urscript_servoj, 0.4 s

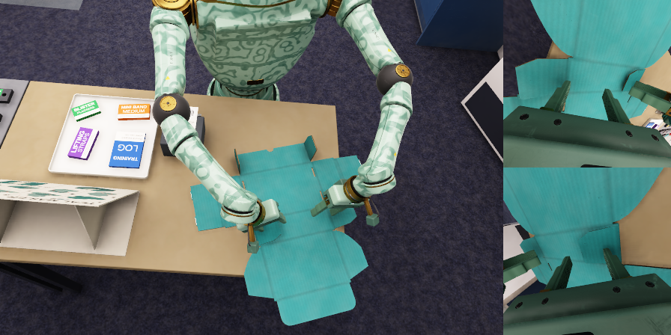R joints 94 13 -85 44 131 -83 47, 675 -63 794, -1 48 -88, 3 -88 -48, 59. L joints 96 18 -87 52 128 -84 55, 671 92 806, 2 -40 -91, 2 -91 40, 60. Torso joints 197. Base. Camera 971 -241 1745, -44 15 -88, 20 98 6
servoj([1.6328, 0.2269, -1.4907, 0.7648, 2.2833, -1.4542, 0.8191]) # right
rq_move(118) # right
servoj([1.6733, 0.3187, -1.5236, 0.9085, 2.2307, -1.4709, 0.9678]) # left
rq_move(115) # left
set_torso([0.197])
set_base([0.000, 0.000, 0.0000])

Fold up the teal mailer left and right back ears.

servoj([1.6225, 0.2203, -1.4894, 0.7473, 2.2814, -1.4505, 0.8030]) # right
rq_move(116) # right
servoj([1.6636, 0.4496, -1.5135, 0.9461, 2.2239, -1.5466, 0.9204]) # left
